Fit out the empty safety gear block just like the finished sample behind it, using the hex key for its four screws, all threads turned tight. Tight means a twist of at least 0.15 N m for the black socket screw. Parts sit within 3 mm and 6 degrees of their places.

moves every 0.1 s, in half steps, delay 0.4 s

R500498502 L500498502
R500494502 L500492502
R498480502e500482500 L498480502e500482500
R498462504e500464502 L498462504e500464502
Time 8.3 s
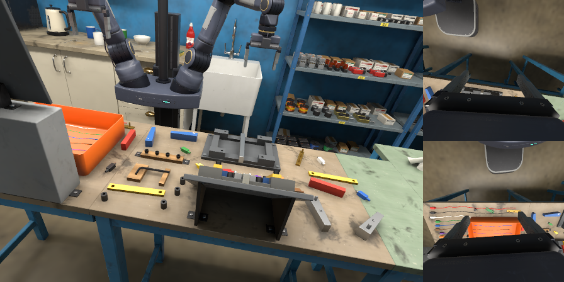C531 R392544495500600500600500496110e362496567 L556561510500600500600500495110e517495578

R498450504e500454500 L498450504e500454500
R500452504e500458498 L500452502e500458500
R500458502e500460498 L500456502e500460498
R498468502e500460500 L500468502e500460498
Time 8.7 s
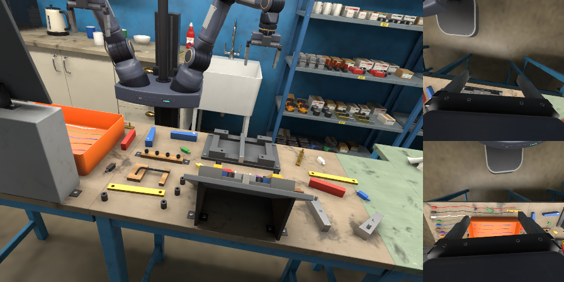C531 R392541495500600500600500496110e362495566 L556558510500600500600500495110e517494578

R498486502e500474502 Le500476500
L498496502
hold
hold
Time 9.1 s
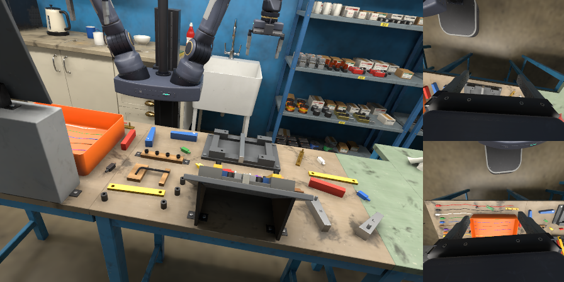C531 R392531495500600500600500496110e362485566 L556548510500600500600500495110e517485578

L500496504
hold
B506503498
B517509496
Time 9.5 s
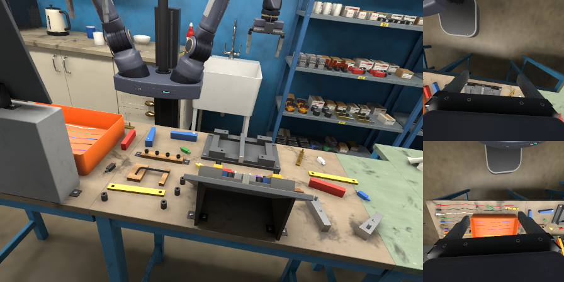C531 R392530495500600500600500496110e362482567 L556547510500600501600500495110e517482578

B529516493
B539522490
B546526488
B553529486
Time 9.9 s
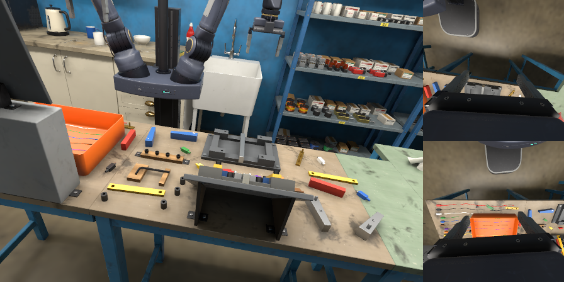C531 R392530494500600500600500495110e362482566 L556546509500600500600500495110e517482577

B554529486
B555529486
B551527487
B544524488
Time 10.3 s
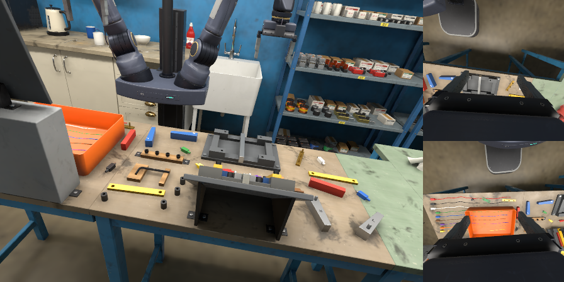C531 R398530477500600500600500492110e369482552 L562547487500600500600500492110e525482559

B536520490
B526514493
B513508497
R496498506
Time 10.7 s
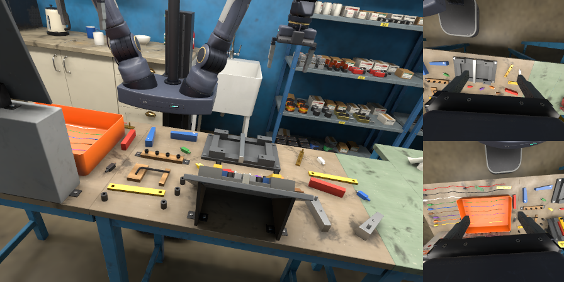C531 R405530453500600500599500488110e380482528 L569547455500600501599500487110e536482527

hold
hold
hold
hold
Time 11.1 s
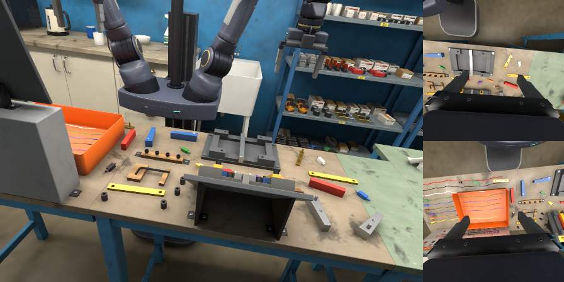C531 R407530447500600500599500486110e383482522 L571547447500600501599500486110e538481519

hold
hold
R504514500502500500460 L504510492498492500460
R514534496506498500460 L512526474498482500460
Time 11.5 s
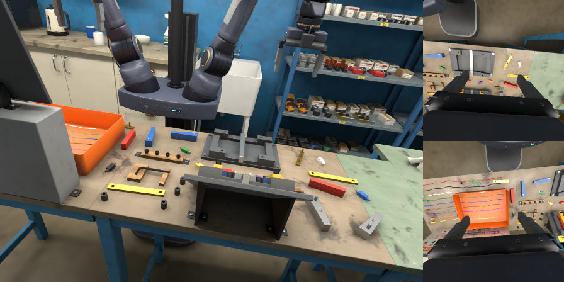C531 R406530447500600500599500487110e383482521 L571547447500600501599500486110e539482518

R526562490510498498460 L524548452498468500460
R538586488514498498460 L534566432496456500500
R544604484516498498460 L540580420492448498500
R546610484518496498460 L542584416492444498460
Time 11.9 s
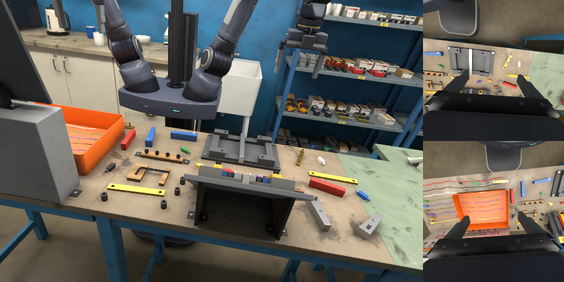C531 R407532447500600501599500487110e383482521 L572548446500600500600500490110e539482517

R546612486518496496466 L542584416492444498460
R546608486518496496500 L542582418492444496461
R546608486518496498500 L542582418492444494500
R546606486516498498500 L542582418494444494500
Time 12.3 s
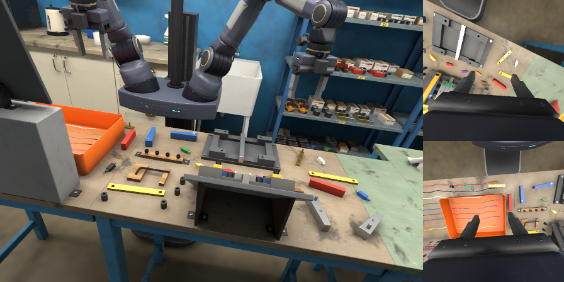C531 R416552443501599513599500489057e385484511 L579564430501600497597500524075e544486504

R546608484516498498500 L544584416494444494500
R544606484518496498500 L542582418494444494500
R538598488516498498500 L536576430494450494500
R528584492510498498500 L530566444494460496500
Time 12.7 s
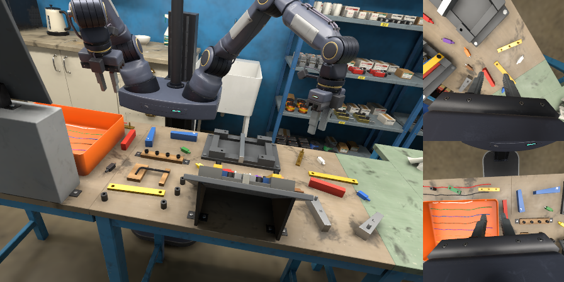C531 R427579439502596528600500492031e391494487 L590584410506600494576499566031e551501479

R516562496506498498500 L518552464496474496500
R506542498 L508536484498488498500
R500524502 L500522498
R498512504 L500512502
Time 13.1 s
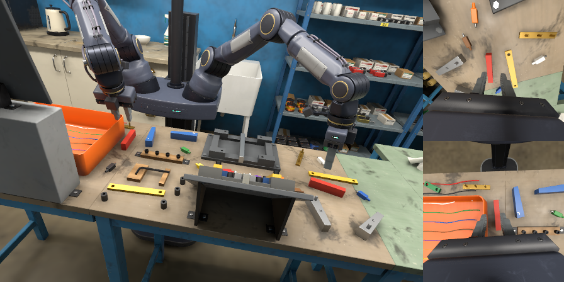C531 R436600436502592539600500494031e398507471 L598601394512599494547500588031e553519462

R498504502 L498504502
hold
hold
hold
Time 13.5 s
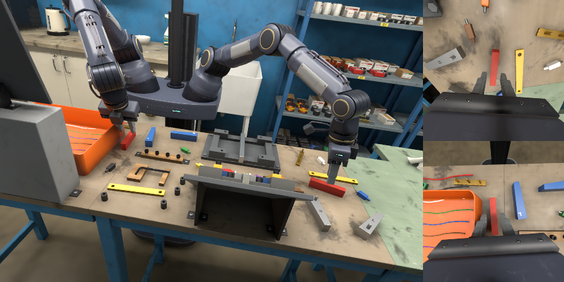C531 R437606436503591541600500494031e399511468 L599608392513599494542500591031e554524459

hold
hold
hold
R498498504 L496496504
L496494504
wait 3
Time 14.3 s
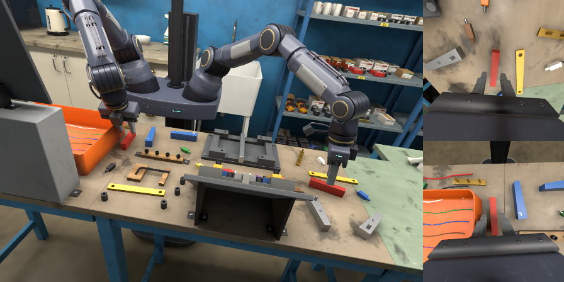C531 R437607435503591540600500494031e399511468 L599608392513599494542500591031e554525459

R498504502
R498512504500502500500
R498522504e496516488
R498528504
R498524502
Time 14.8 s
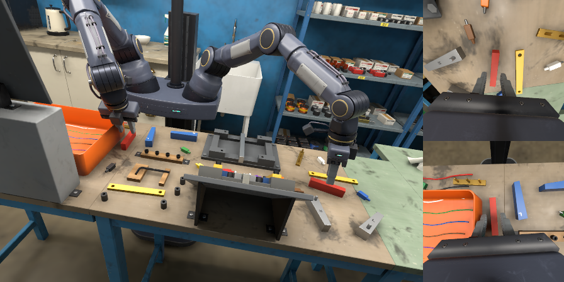C531 R437607436503591540600500494031e399511468 L599608392513599494542500591031e554524460

R498514502
R498506502
hold
hold
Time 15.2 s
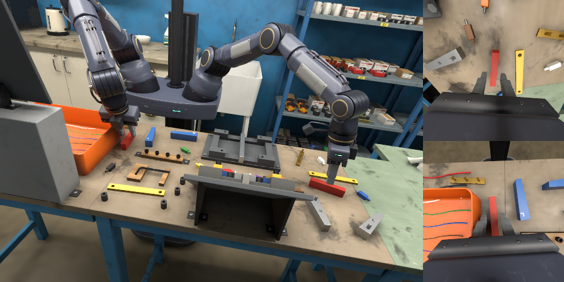C531 R437612436503591541600500493031e399514466 L599608392513599494542500591031e554524459

R500498502500500500469
hold
hold
R498500502
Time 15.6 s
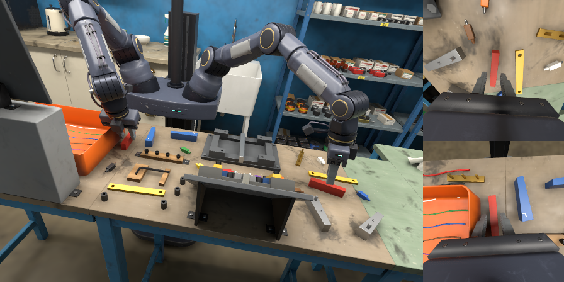C531 R436613436503591540600500493031e399514466 L599608392513599494542500591031e554524459

hold
hold
hold
hold
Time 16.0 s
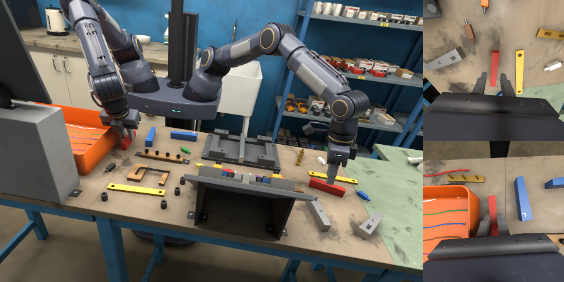C531 R437613436503591541600500493016e399514466 L599608392513599494542500591031e554524459

R498490502
R498476502
R498456504
R500440504500498500500
R506436504500492500500
R512444504500484500500
R526462504500468500500
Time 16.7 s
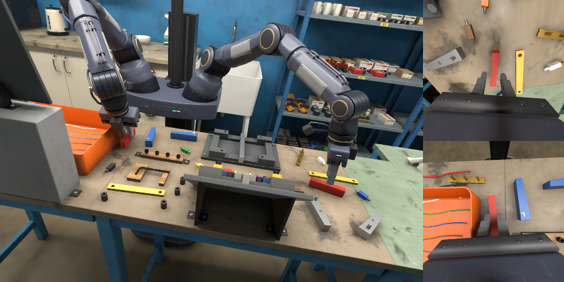C531 R437610436503591540600500493016e399513467 L599608392513599494542500591031e554524459

R538480504500454500500
R548492506500442500500
R552496506500438500500
R552498506500436500500
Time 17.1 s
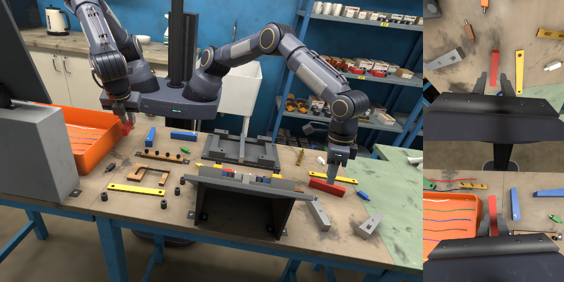C531 R440597436498592540600500506016e401508470 L599608392513599494542500591031e554524459

R552500504500436500500
R552498504500438500500
R554498504500436500500
R554498502498436500500e550516498
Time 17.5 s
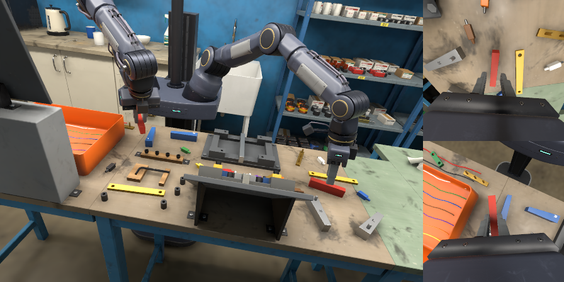C531 R451596437480591536587500549016e413510468 L599608392513599494542500591031e554524459

R554500502500436500500
R554498502500436498500
R556498502500438498500
R558498502498436500500
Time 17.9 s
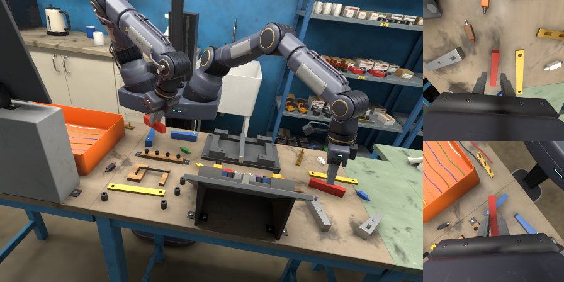C531 R461596437467591525560500580016e421512467 L599608392513599494542500591031e554524460

R556498502498438500500
R558498502500438498500
R558498500500438500500
R560498500500436500500
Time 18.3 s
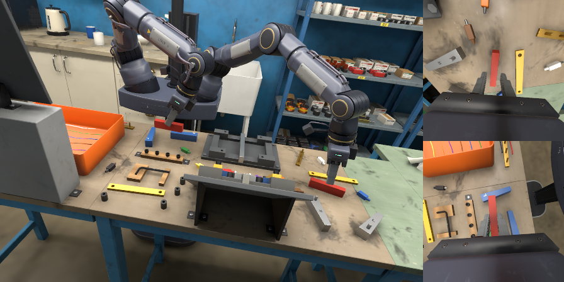C531 R475596437459591504510500600016e434515469 L599608392513599494542500591031e553524460

R560498502500436500500
R562498504498436498500e522508506
R562498504498438498500
R560498502500438500500
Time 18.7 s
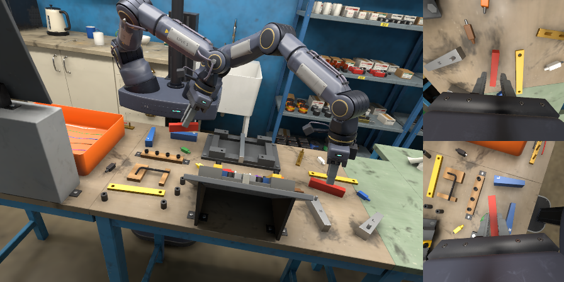C531 R486596436461591488469499595016e440515471 L599608392513599494542500591031e553524460

R562498502500436500500
R562498504500436498500
R562498506500438498500
R554502506500446498500
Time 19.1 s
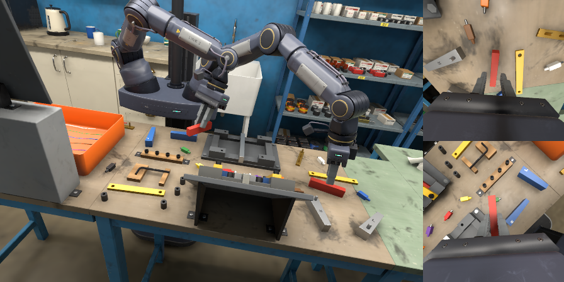C531 R500596437471591471429500570016e445516473 L599608392513599494542500591031e553524460

R546508506500456500500
R528516504500472500500
R512522502500486498500
R500518502
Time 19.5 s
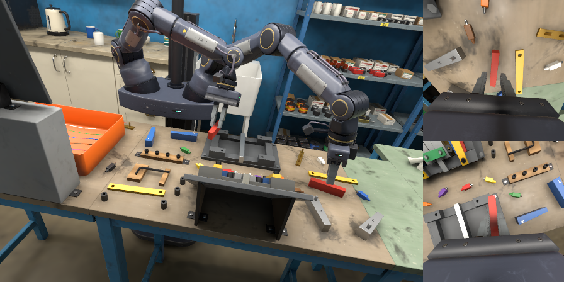C531 R514596437487592462405499531016e448517474 L599608392513599494542500591031e553524460

R498512502
hold
hold
hold
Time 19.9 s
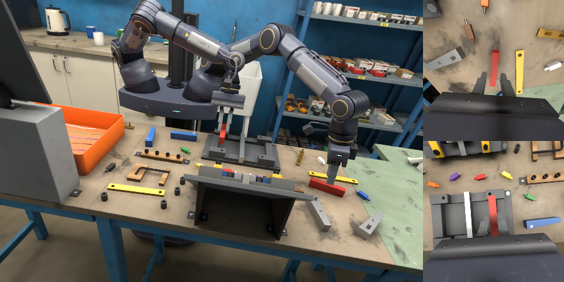C531 R519600437495592460401500513016e449520473 L599608392513599494542500591031e553524460

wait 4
R498500504
R496500506498500500500
R496502506
R496506504
R498508504
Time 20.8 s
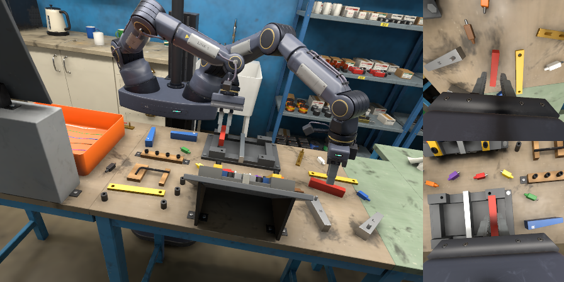C531 R519601437495592460401500513016e450520473 L599608392513599494542500591031e553524460

R498508502
R498508502
R498508502e502512492
R498508502
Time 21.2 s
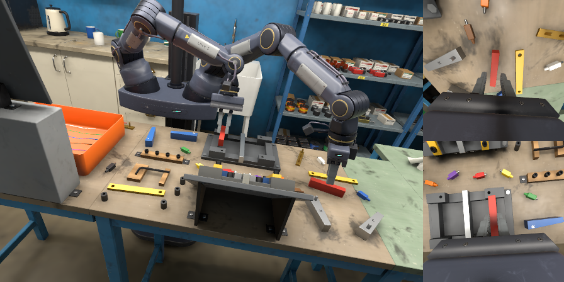C531 R519602438495591460401500513016e450520473 L599608392513599494542500591031e553524460

R498508502
R498510502
R498510502
R498508502
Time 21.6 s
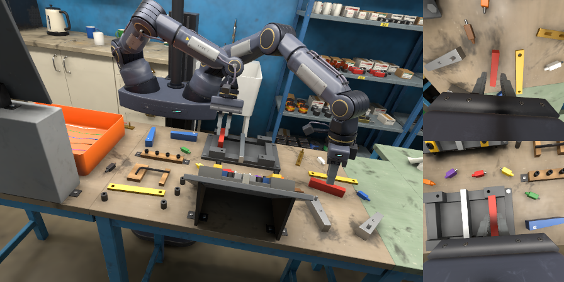C531 R519605438495591460401500513016e450522472 L599607392513599494543500591031e553524459

R498508502
R498508504
R498508504
R498508502
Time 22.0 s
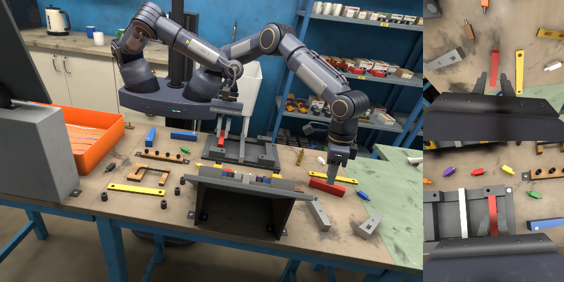C531 R519607438494591460401500513016e450523472 L599608392513599494542500591031e553524459

R498508502
R498506502
hold
hold
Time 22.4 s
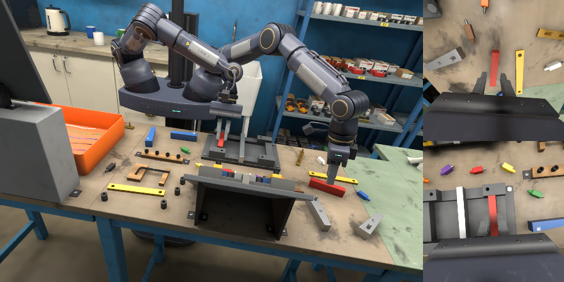C531 R519609438494591460401500513016e451524471 L599608392513599494542500591031e553524459

R498498502
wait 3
R498498502500500500510 L500504504
R498498502500500500505 L502512504
L502522502500498500500
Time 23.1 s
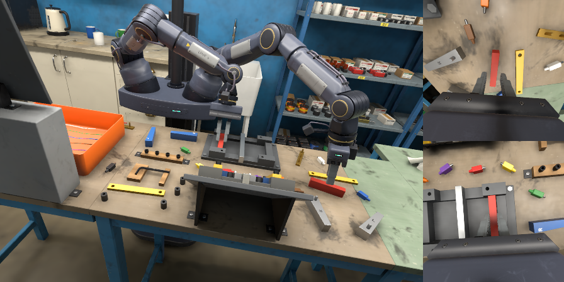C531 R519610438494591460401500513016e451524471 L599608392513599494542500591031e553524459

L500524500
L498522502
L498514504
hold
L498500502
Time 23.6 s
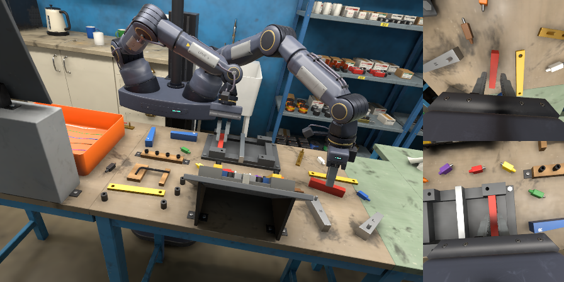C531 R519610438494591460401500513016e451524471 L600611392512599494542500591031e554526459

L498498502500500498469
hold
hold
hold
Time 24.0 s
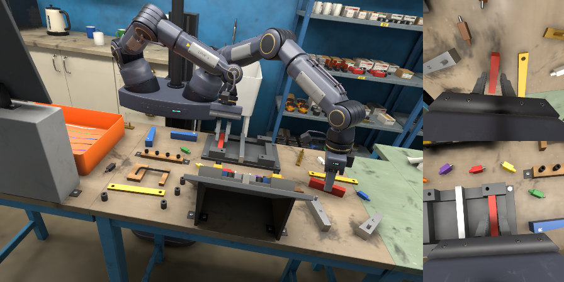C531 R519610438494591460401500513021e451524471 L600614392513599495542500591031e554527458

hold
hold
hold
hold
